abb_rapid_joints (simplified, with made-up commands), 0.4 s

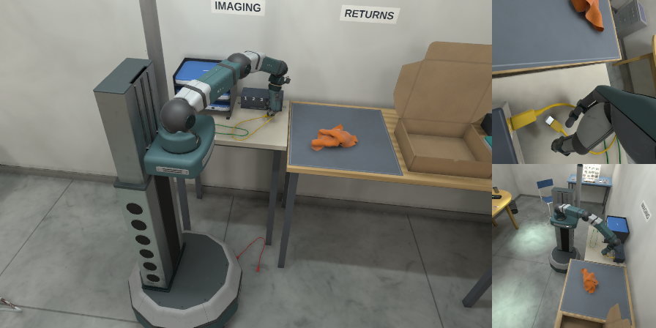R joints -64 74 43 83 122, 318 565 830, -44 26 -86, 34 -84 -43, 19, tips 21 7 125, 20 41 116, 6 40 64. Torso joints 649. Base. Camera 411 -933 1740, -10 76 -64, 99 15 2
MoveAbsJ [-63.6,74.1,42.8,82.5,122.2], v10, fine, tool0;
g_MoveTo 19.0;
Set_thumb [20.5,6.5,124.7];
Set_index [20.1,41.0,115.9];
Set_middle [5.6,40.0,64.0];
Set_torso [649.1];
Set_base [0.0,0.0,0.0];

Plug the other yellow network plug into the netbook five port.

MoveAbsJ [-63.2,76.6,41.5,81.3,121.9], v60, fine, tool0;
g_MoveTo 18.7;
Set_thumb [20.6,5.7,125.0];
Set_index [20.2,40.8,115.4];
Set_middle [5.6,40.7,64.3];
